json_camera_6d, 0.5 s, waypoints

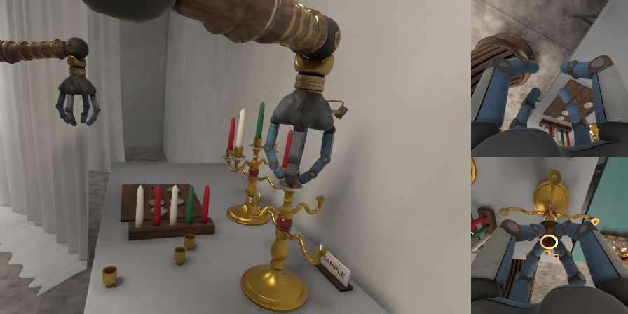R 127 36 639, -13 96 25, -30 21 -93, 27, tips 0 -24 179, 23 0 179, 0 23 178, -24 1 179. L -649 -151 1191, -11 97 24, -5 -24 97, 59, tips 0 40 179, 39 0 179, 0 -39 179, -39 0 179. Camera 468, 11 -97 -24
{"right": {"position": [0.127, 0.036, 0.639], "rotation": [0.946, 0.196, -0.258, -0.297, 0.208, -0.932], "gripper": 0.027, "thumb": [0.000, -0.024, 0.179], "index": [0.023, 0.000, 0.179], "middle": [0.000, 0.023, 0.178], "ring": [-0.024, 0.001, 0.179]}, "left": {"position": [-0.649, -0.151, 1.191], "rotation": [-0.993, -0.092, -0.073, -0.049, -0.244, 0.969], "gripper": 0.059, "thumb": [0.000, 0.040, 0.179], "index": [0.039, 0.000, 0.179], "middle": [0.000, -0.039, 0.179], "ring": [-0.039, 0.000, 0.179]}}

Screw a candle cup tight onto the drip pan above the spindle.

{"right": {"position": [0.126, 0.037, 0.640], "rotation": [0.867, -0.017, 0.497, 0.481, 0.284, -0.829], "gripper": 0.037, "thumb": [0.000, -0.029, 0.179], "index": [0.030, -0.001, 0.178], "middle": [0.000, 0.028, 0.178], "ring": [-0.030, 0.001, 0.179]}, "left": {"position": [-0.649, -0.151, 1.191], "rotation": [-0.993, -0.090, -0.073, -0.049, -0.243, 0.969], "gripper": 0.059, "thumb": [0.000, 0.041, 0.179], "index": [0.039, 0.000, 0.179], "middle": [0.000, -0.039, 0.179], "ring": [-0.039, 0.000, 0.179]}}
